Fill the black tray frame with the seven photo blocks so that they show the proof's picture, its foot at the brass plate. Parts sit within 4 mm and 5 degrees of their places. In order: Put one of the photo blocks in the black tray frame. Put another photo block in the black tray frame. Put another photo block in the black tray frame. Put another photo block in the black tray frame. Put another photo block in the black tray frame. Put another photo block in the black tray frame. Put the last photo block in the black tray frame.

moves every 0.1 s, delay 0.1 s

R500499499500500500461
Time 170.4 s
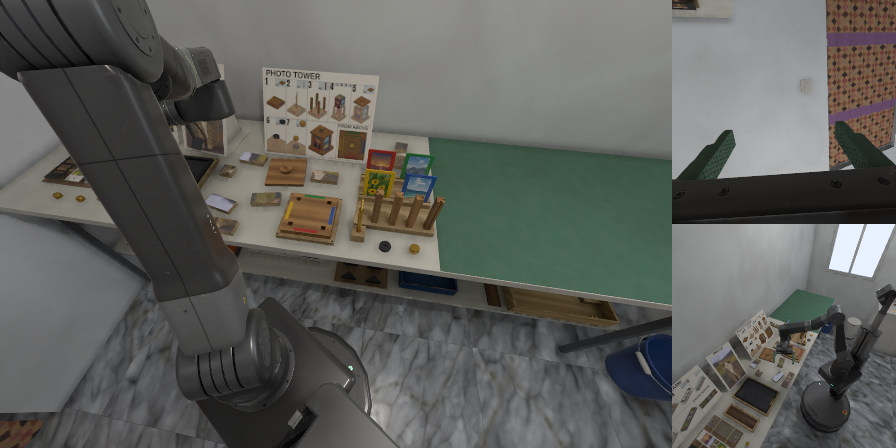C554 R373576378403507477523498403110e445515317

R506502501500500498500
R515506504501501496500
R526510508501501493500
R537513512501502489500
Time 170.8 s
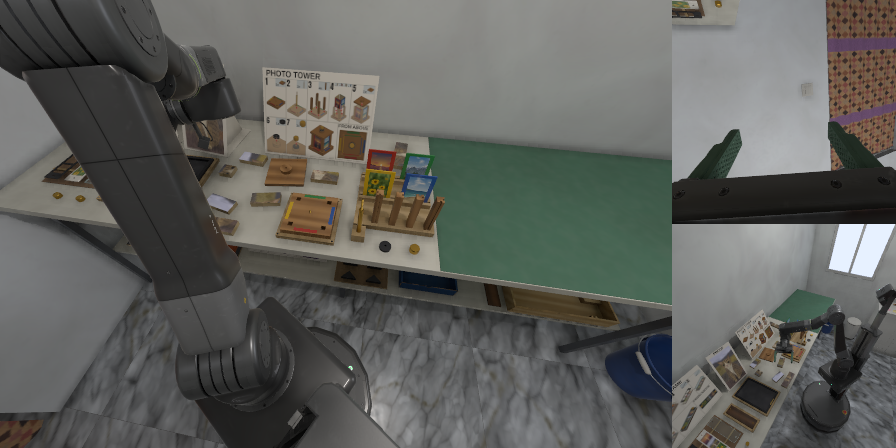C554 R380578381403513478522498403073e447515317

R543516514501502487500
R546518515501502487500
R547520516501502486500
R547520516501503486500
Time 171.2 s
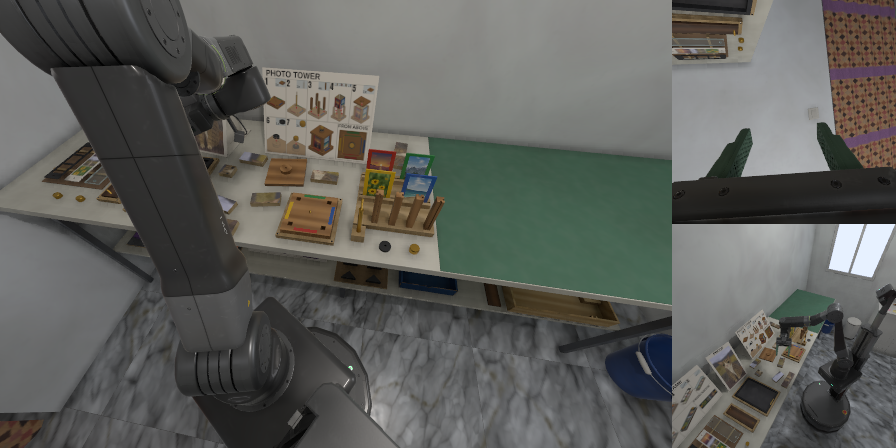C554 R400586388407532481518495402071e452516319

R547520516501503486500
R547520516501503486500
R547521516501503487500
R547521516501503487500
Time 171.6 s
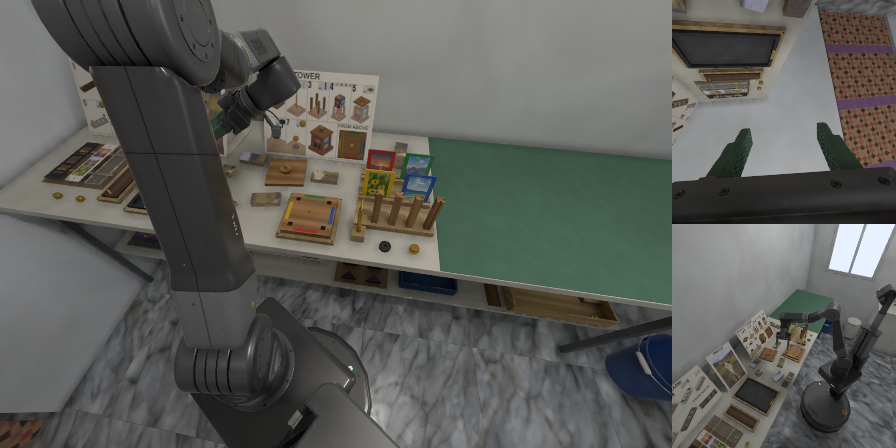C554 R421596396415550486512493401071e457518323

R547521516502503486500
R547522516502503486500
R547522516501504487500
R547523516501504487500
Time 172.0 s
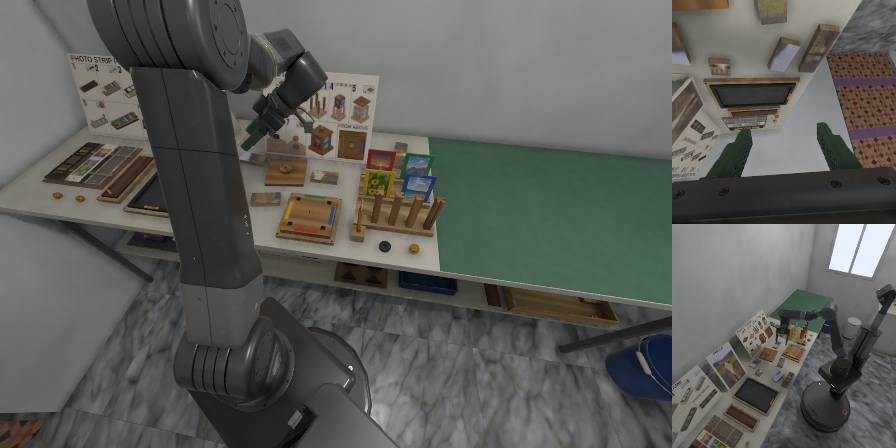C554 R443605403426567491505493400071e463521328

R547522516502504487500
R547523516502504487500
R547523516502504487500
R547523516501504487500
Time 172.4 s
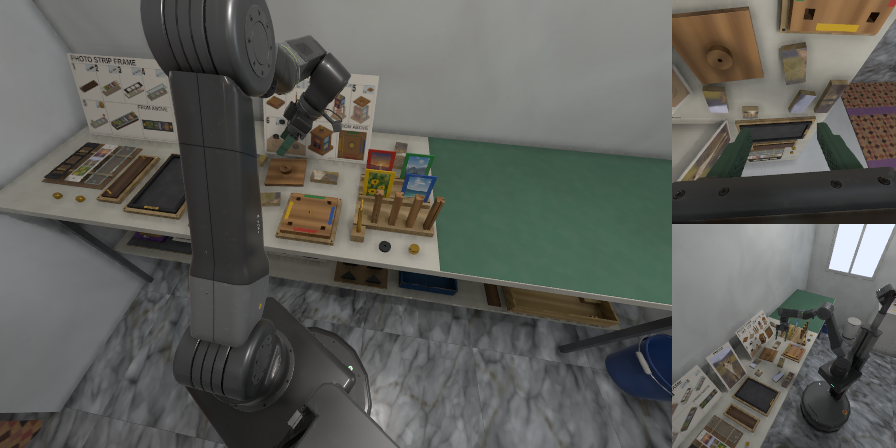C554 R464615410440580497498495400071e468526334

R547523516501504487500
R546524516502504487500
R545523516502504487500
R542522515502504488500
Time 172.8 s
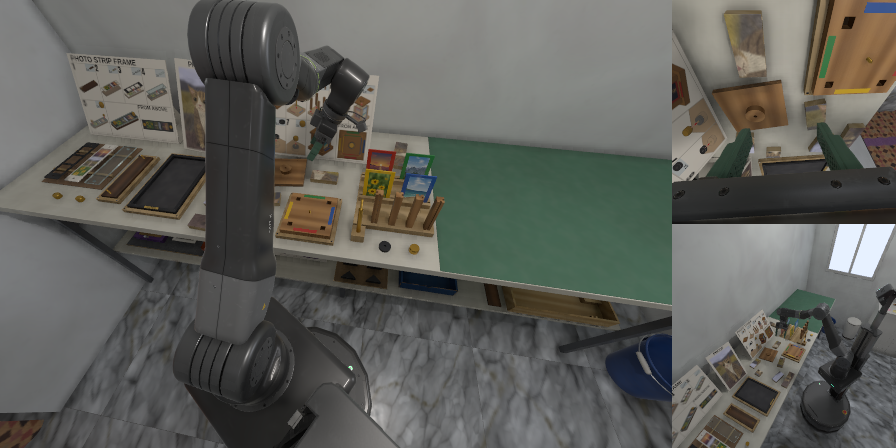C554 R484626418455590501491497400071e473532341

R534518512502503490500
R524512508502502493500
R513507504501502496500
hold
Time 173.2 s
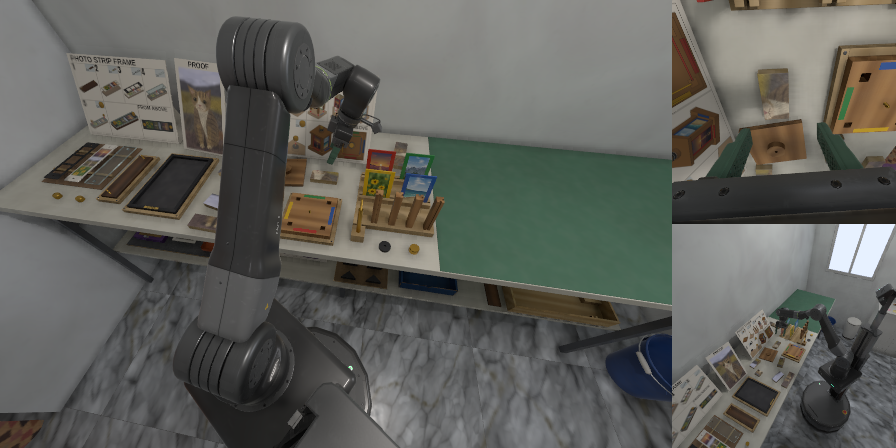C554 R496632421465594504487500401071e477536344

R500500500500500499500
hold
hold
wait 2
R499499498
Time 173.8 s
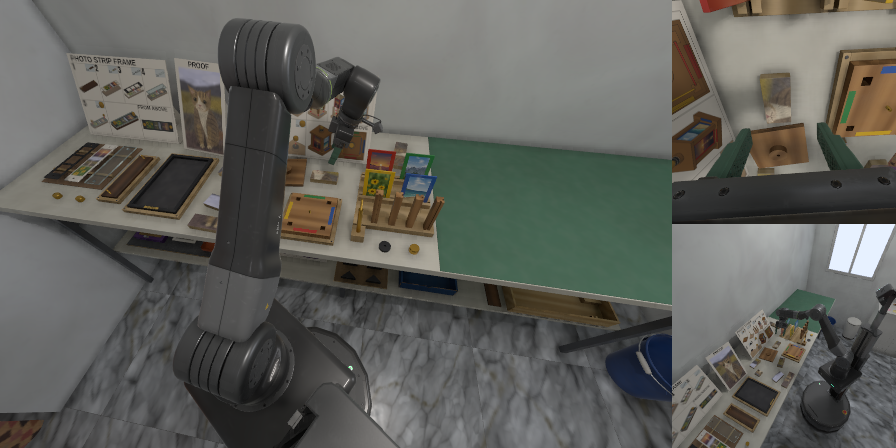C554 R496632422466594504487500401071e477536344

hold
hold
R499500499
R497507501
R494517502500501500500
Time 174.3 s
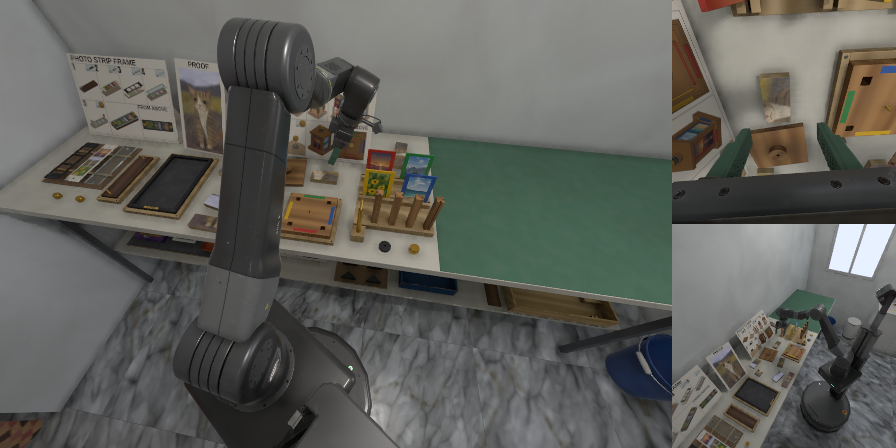C554 R496632422466594504487500401071e476537345

R491528504500502500500
R489534505501502500500
R489534505
R490530504500501500500
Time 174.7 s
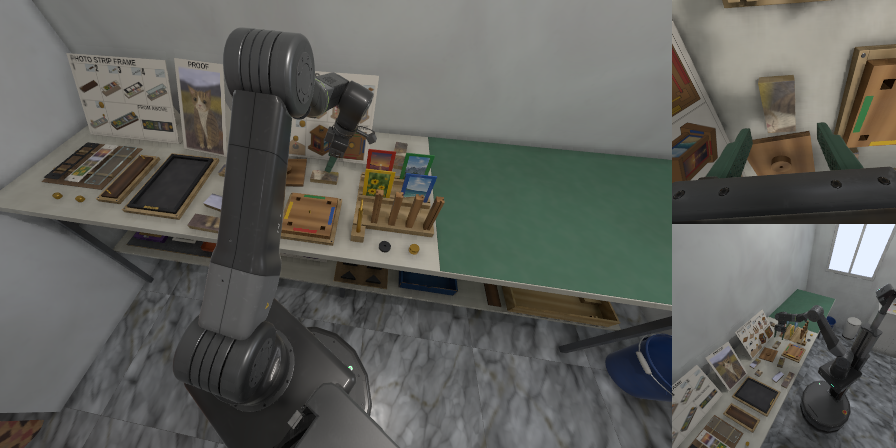C554 R492646424466594505485500401071e476542350

R491524503500501500500
R493519502
R494516501
R495513500501501500500
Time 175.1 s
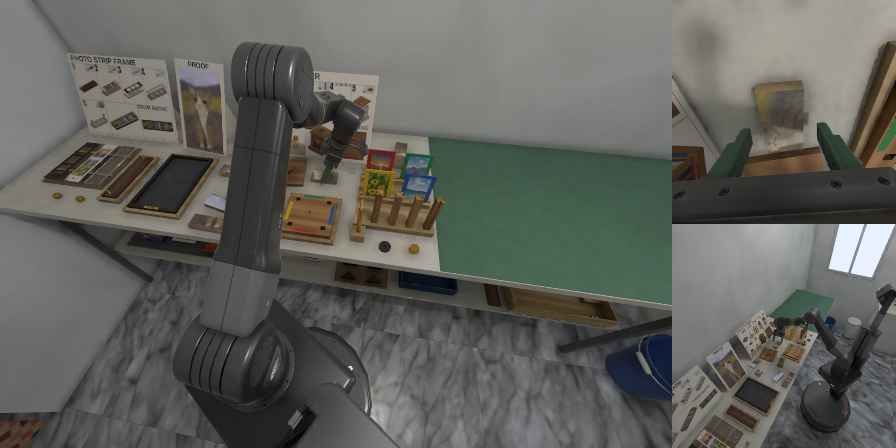C554 R488656425466594505484500401071e475546354

R497507499
R499502499500500500500
hold
R500499499
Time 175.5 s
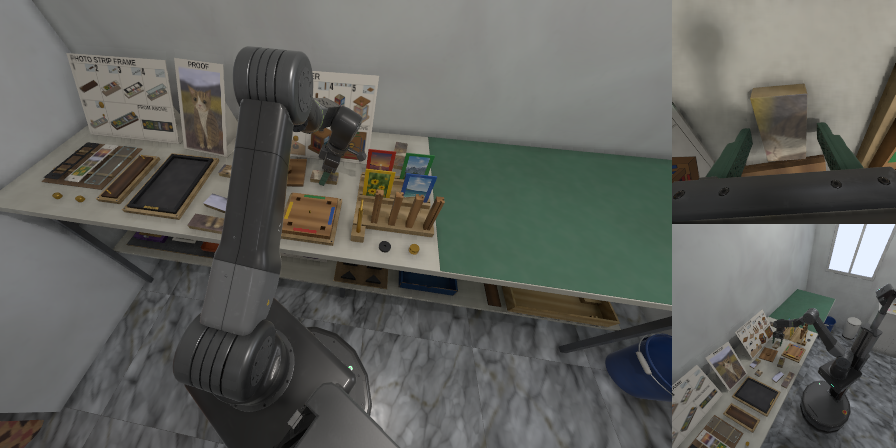C554 R487659426466594506484500401071e475547355

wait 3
R500498499
hold
R500499499
hold
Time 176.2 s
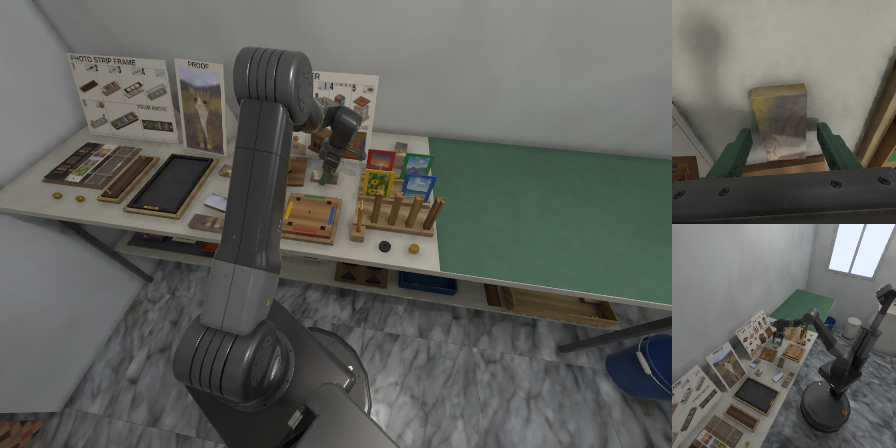C554 R487659426466594506484500401071e475547355

hold
R500499499500500500469
hold
hold
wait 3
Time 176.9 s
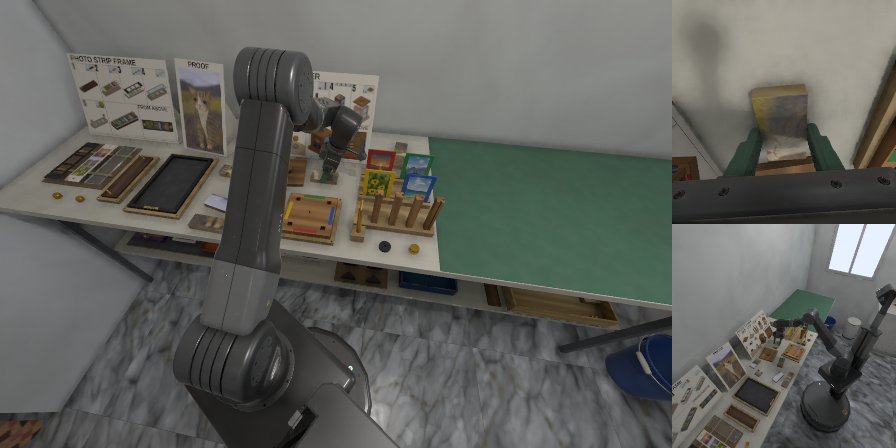C554 R487659426466594506484500401048e475547355

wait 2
R500489499
R498478499
R490467498
R479462498
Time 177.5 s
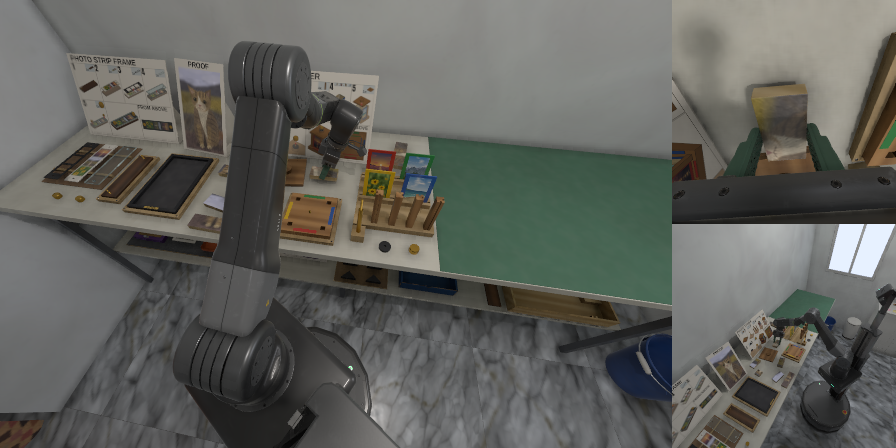C554 R486651425466594506484500401048e473543351

R466466497
R457474496
R452480497
R450484497
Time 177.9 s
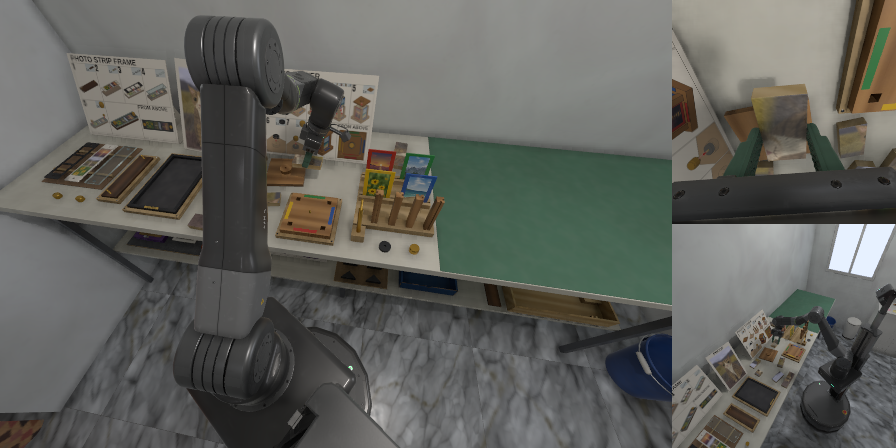C554 R468638425466594506484500401048e463534345

R450485496
R450485496
R450486496
R449488496
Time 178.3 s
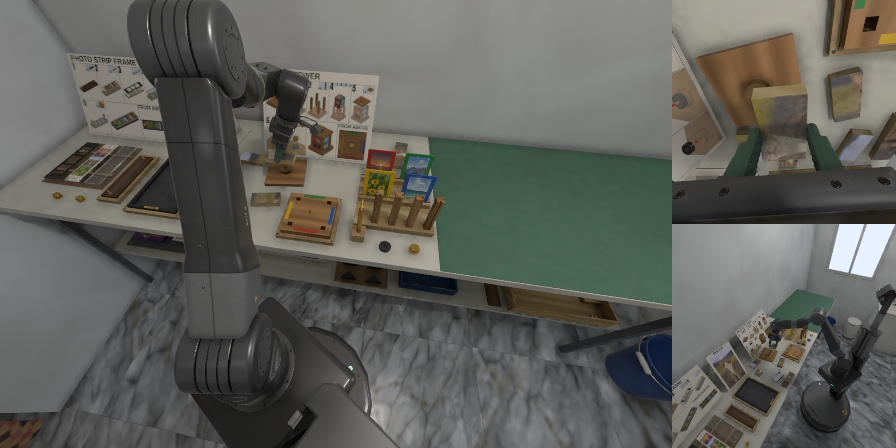C554 R446632424466594506484500401048e452530340

R449489496
R449490496
R449492496
R449494496
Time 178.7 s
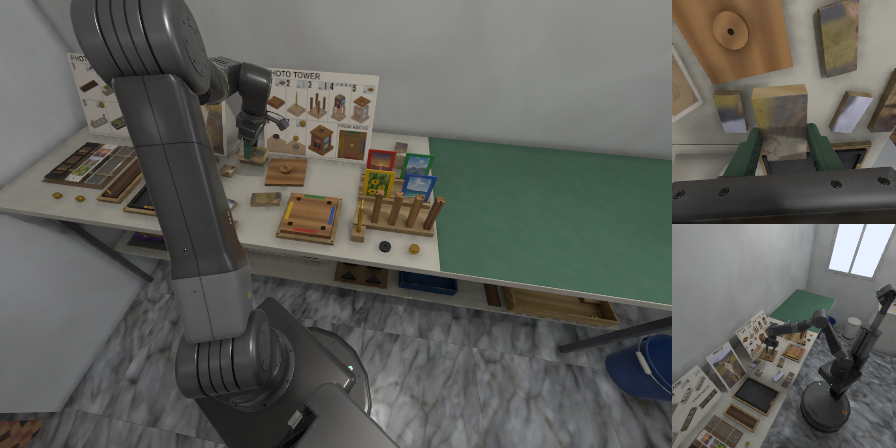C554 R423629422466594506484500401048e442528337

R449496496
R449498496
R448500496
R448501495
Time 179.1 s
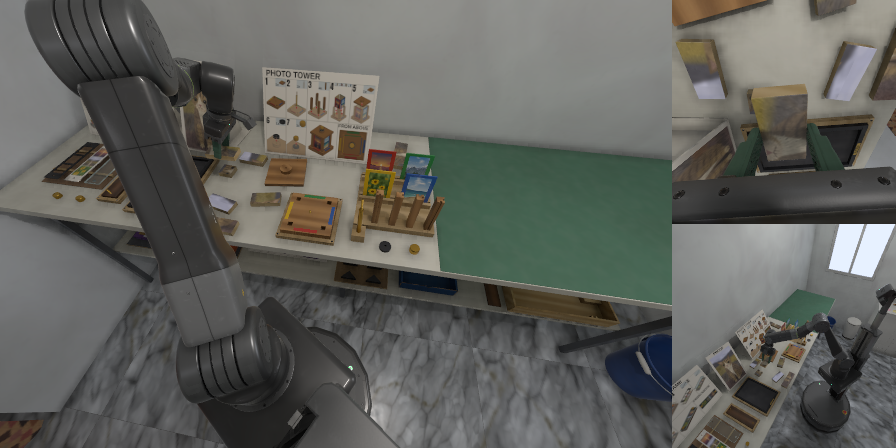C554 R400628421466594506484500401048e432529336

R449503495
R449505496
R449506496
R449506496
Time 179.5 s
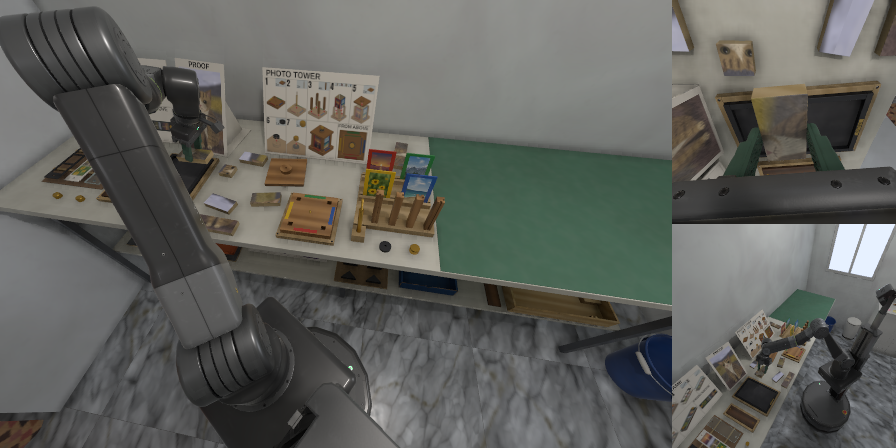C554 R377631420466594506484500401048e421533337

R449507496
R451510496
R456515496
R464520496
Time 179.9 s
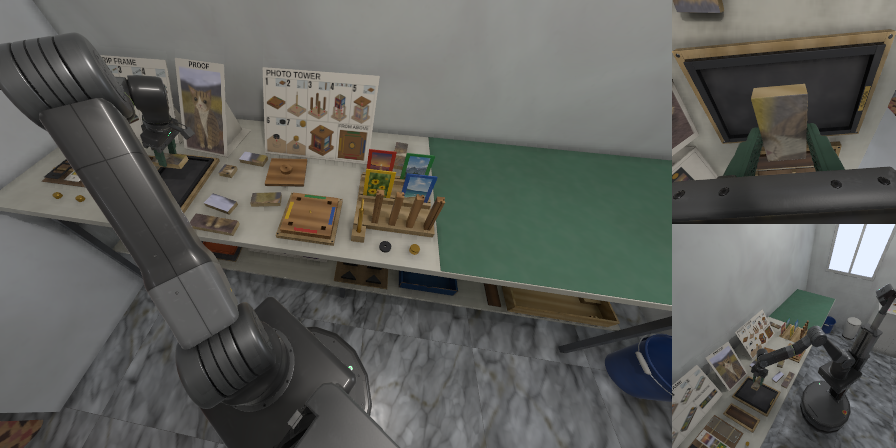C554 R355636419466594505484500401048e410541338

R479520497
R492517499
R499509499
hold
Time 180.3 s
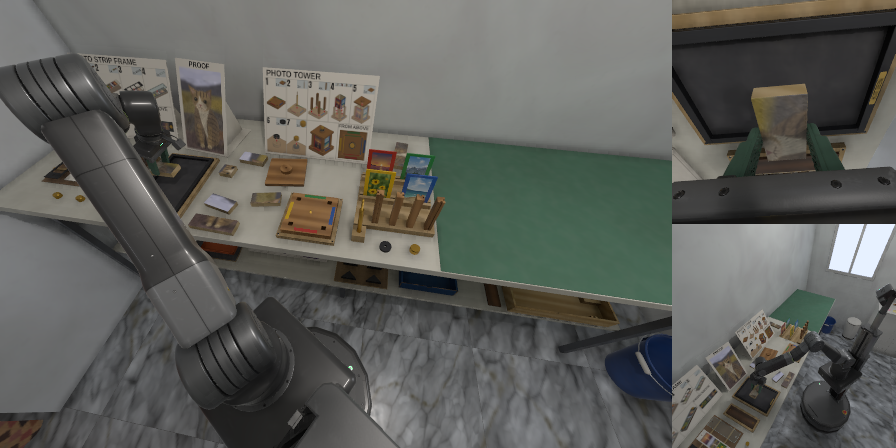C554 R350644418466594506484500401048e405545340

hold
hold
R506503499
R512507499
R516511499
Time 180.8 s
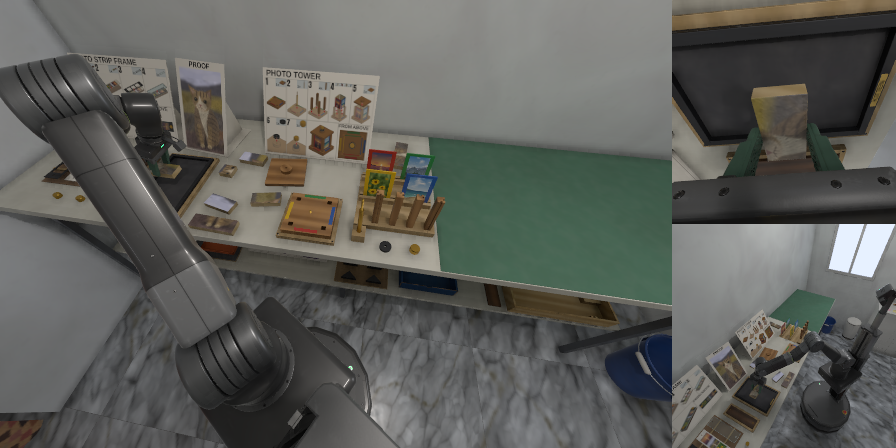C554 R351645418466594506484500401048e406545340

R517513498
R512513498
R506511499
R503506499
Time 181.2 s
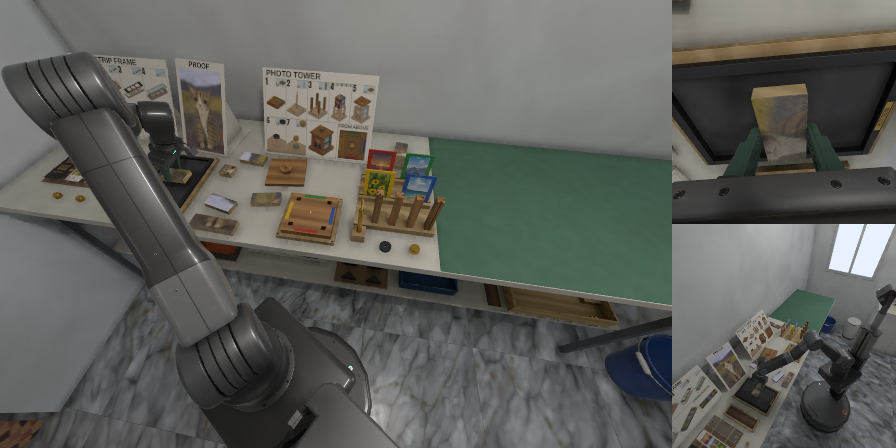C554 R357651418466594506484500401048e408546342

R501501499
hold
hold
R500502499
R500505499500501500500
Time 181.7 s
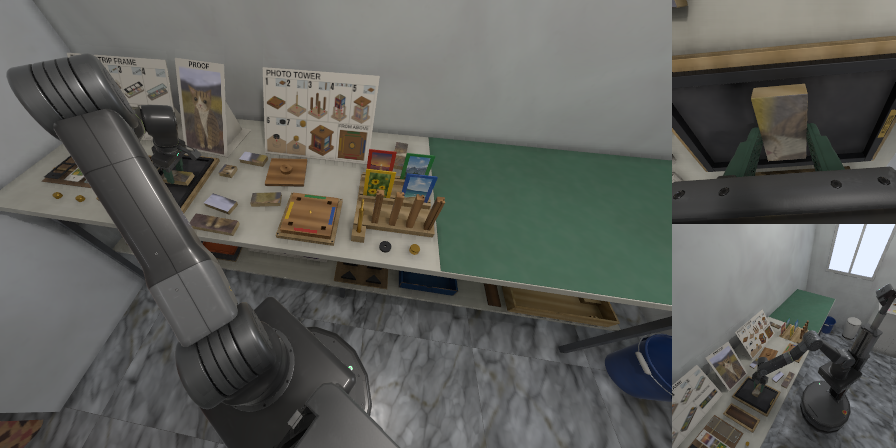C554 R357652418466594506484500401048e407546342

R501506498
R501506498
R501506499
R502505499
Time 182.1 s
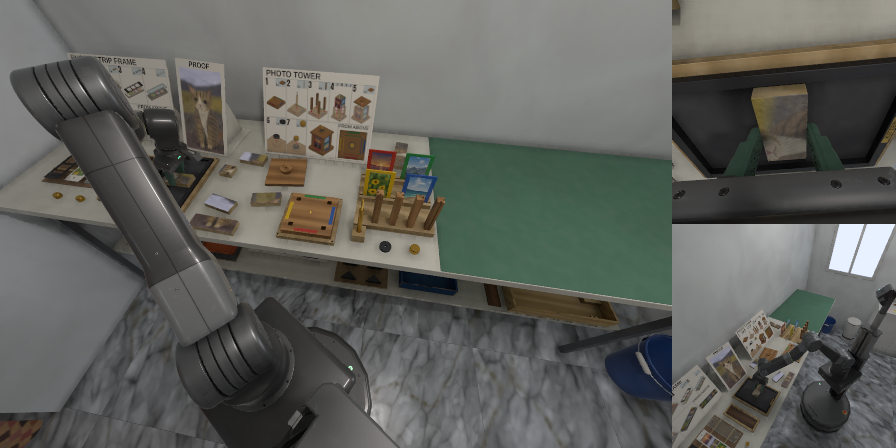C554 R357655418466594506483500401048e407547343

R502502499
R501500499
hold
hold
R500500499500500500510
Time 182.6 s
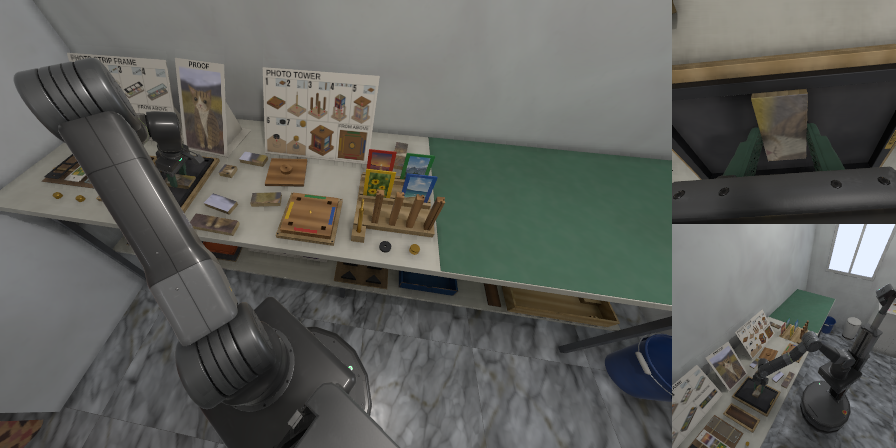C554 R358656418466594506483500401048e407548343

R500500499500500500509
hold
hold
hold
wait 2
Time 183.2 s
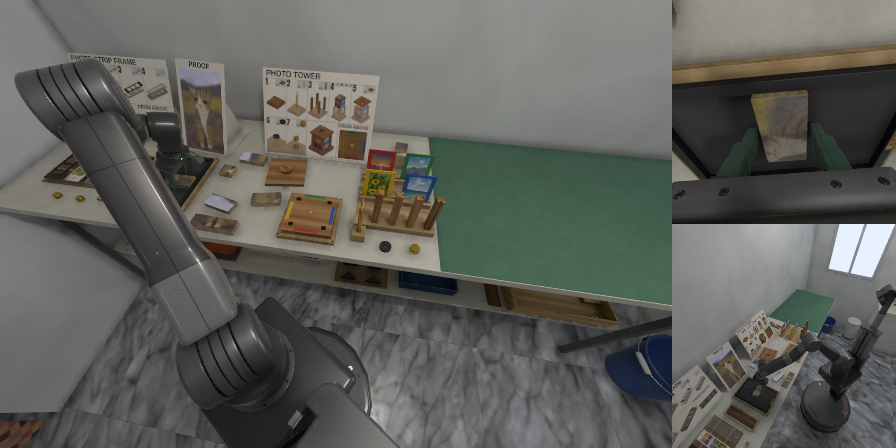C554 R358657418466594506483500401057e407548344

hold
R500489499
R502479498500500499514
R511472493500502496500
R520471488500505492500
